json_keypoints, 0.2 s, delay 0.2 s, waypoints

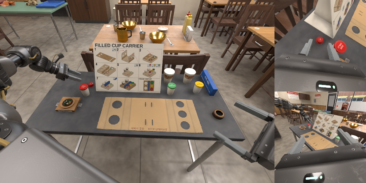R 415 -110 287, 35 93 -7, 91 -32 28, 110. L 513 655 87, 55 -52 -66, -69 -73 0, 50. Base. Head 27 46. Camera 122 37 604, 62 32 -72, 45 -89 0
{"right": {"points": [373.0, -221.6, 295.6, 356.1, -88.8, 269.1, 473.9, -130.2, 305.2]}, "left": {"points": [446.9, 717.5, 166.0, 488.4, 629.6, 87.4, 536.8, 680.6, 87.3]}, "base": [0.0, 0.0, 0.000], "head": [0.472, 0.802]}

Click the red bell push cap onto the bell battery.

{"right": {"points": [373.4, -221.6, 296.0, 356.4, -88.8, 269.6, 474.3, -130.1, 305.7]}, "left": {"points": [484.6, 706.2, 154.1, 507.1, 616.6, 69.8, 563.6, 658.5, 69.7]}, "base": [0.1, 0.0, 0.000], "head": [0.481, 0.802]}
